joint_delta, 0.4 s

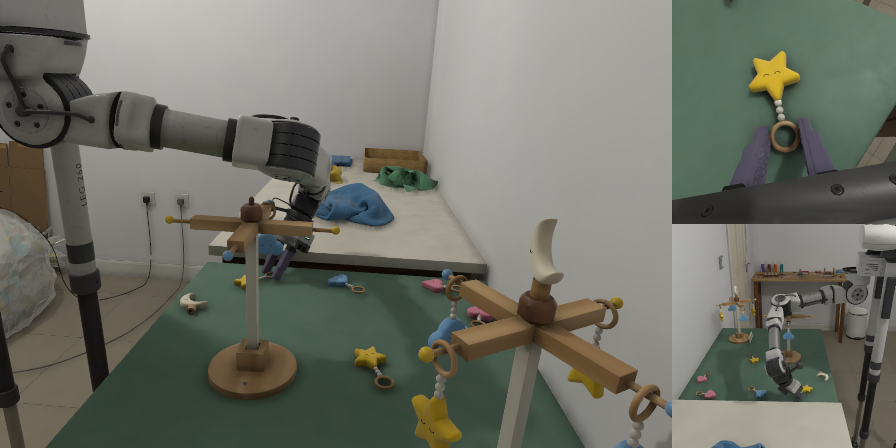R joints -15 84 -112 87 -71 92 -136, 458 353 16, -31 -46 -83, -83 56 0, 31. Torso joints 674. Base. Camera 815 -581 456, -21 93 -30, 97 23 5

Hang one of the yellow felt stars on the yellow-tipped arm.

R506513510514510509507469 B500500500
